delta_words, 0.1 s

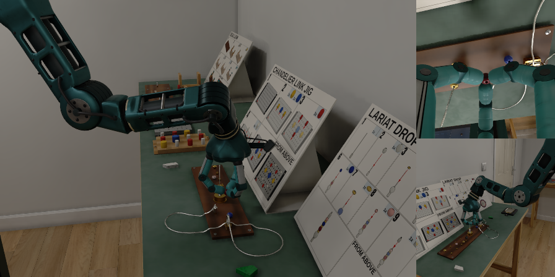R 33 457 844, -3 100 -3, -52 -4 -86, 9, tips 0 -12 136, 11 7 136, -11 6 137. Camera 505, -1 35 94, 100 2 0

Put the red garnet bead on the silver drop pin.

R left 5 up 41 away 17 tipaway 0 close 9t500503498i495497496m505497496
